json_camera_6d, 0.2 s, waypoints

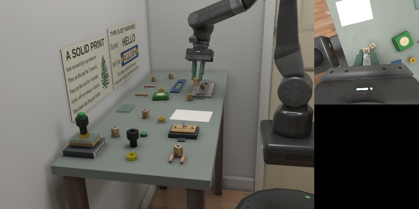R 169 -115 1318, -12 99 -1, -90 -11 43, 19. Base. Camera 441, -6 -94 -33
{"arm": {"position": [0.169, -0.115, 1.318], "rotation": [-0.429, -0.057, -0.902, -0.895, -0.106, 0.432], "gripper": 0.019}, "base": [0.000, 0.000, 0.000]}

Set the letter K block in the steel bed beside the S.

{"arm": {"position": [0.190, -0.133, 1.372], "rotation": [-0.345, -0.043, -0.938, -0.935, -0.066, 0.347], "gripper": 0.015}, "base": [0.000, 0.000, 0.000]}
